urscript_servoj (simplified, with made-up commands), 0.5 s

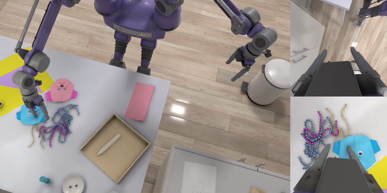R joints 12 48 113 18 65 -18, 663 -273 774, 34 18 -92, 5 -98 -18, 56. L joints 58 14 101 17 92 -125, 259 550 982, 8 -19 -98, -91 -40 0, 80. Torso joints 273. Camera 951 288 2009, -40 -7 -91, -27 96 4
right: servoj([0.2181, 0.8418, 1.9750, 0.3135, 1.1384, -0.3209])
right: rq_move(76)
left: servoj([1.0120, 0.2385, 1.7641, 0.2927, 1.6106, -2.1755])
left: rq_move(0)
set_torso([0.273])

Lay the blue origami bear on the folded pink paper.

right: servoj([0.1454, 0.8228, 2.0043, 0.0777, 1.0819, -0.2183])
right: rq_move(74)
left: servoj([1.0110, 0.2382, 1.7629, 0.2924, 1.6101, -2.1745])
